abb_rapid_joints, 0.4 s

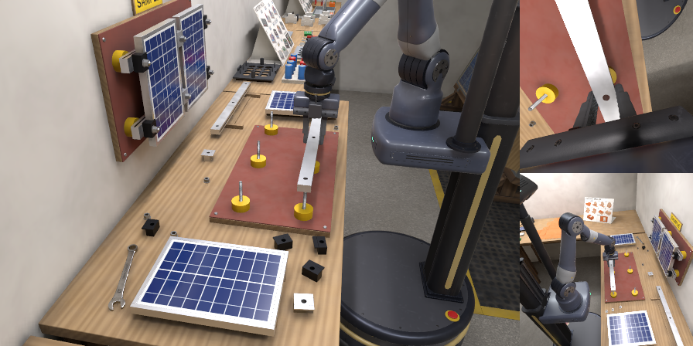R joints -44 30 99 0 50 -46, 346 279 115, 0 0 -100, -100 0 0, 30. Torso joints 533. Base. Camera 288 1271 604, 17 -84 -52, -98 -20 1
MoveAbsJ [-44.4,30.5,99.2,-0.2,50.3,-45.6], vmax, fine, tool0;
g_MoveTo 29.8;
Set_torso [532.5];
Set_base [0.0,0.0,0.0];

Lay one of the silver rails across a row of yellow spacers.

MoveAbsJ [-44.4,31.0,99.7,-0.2,49.3,-45.6], vmax, fine, tool0;
g_MoveTo 21.7;
Set_base [0.0,0.2,0.0];
